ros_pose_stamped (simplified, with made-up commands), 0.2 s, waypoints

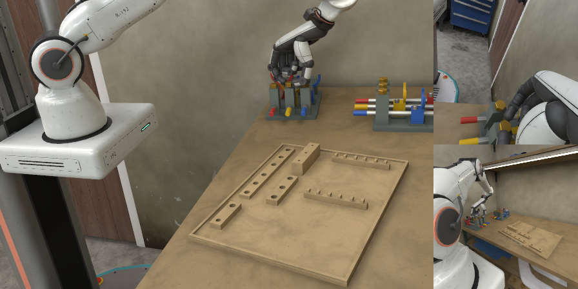R 500 409 96, -9 -19 -98, -89 46 -1, 8, tips 24 45 155, 25 87 157, 9 61 105, -14 57 94, -30 56 84. Base. Camera 798 -848 541, -36 83 -42, 93 34 -13
pose: {position: {x: 0.5004, y: 0.4091, z: 0.0962}, orientation: {x: 0.518, y: -0.849, z: 0.059, w: 0.089}}
gripper: {position: 0.0082}
thumb: {thumb_x: 0.0239, thumb_y: 0.0446, thumb_z: 0.1550}
index: {index_x: 0.0253, index_y: 0.0867, index_z: 0.1569}
middle: {middle_x: 0.0089, middle_y: 0.0614, middle_z: 0.1046}
ring: {ring_x: -0.0137, ring_y: 0.0570, ring_z: 0.0935}
little: {little_x: -0.0300, little_y: 0.0556, little_z: 0.0843}
base: {forward: 0.0000, left: 0.0000, turn_left: 0.000}

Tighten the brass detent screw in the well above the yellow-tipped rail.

pose: {position: {x: 0.5002, y: 0.4092, z: 0.0962}, orientation: {x: 0.509, y: -0.854, z: 0.058, w: 0.090}}
gripper: {position: 0.0084}
thumb: {thumb_x: 0.0245, thumb_y: 0.0423, thumb_z: 0.1550}
index: {index_x: 0.0256, index_y: 0.0811, index_z: 0.1570}
middle: {middle_x: 0.0088, middle_y: 0.0622, middle_z: 0.1043}
ring: {ring_x: -0.0137, ring_y: 0.0571, ring_z: 0.0937}
little: {little_x: -0.0297, little_y: 0.0556, little_z: 0.0843}
base: {forward: 0.0002, left: 0.0001, turn_left: 0.000}
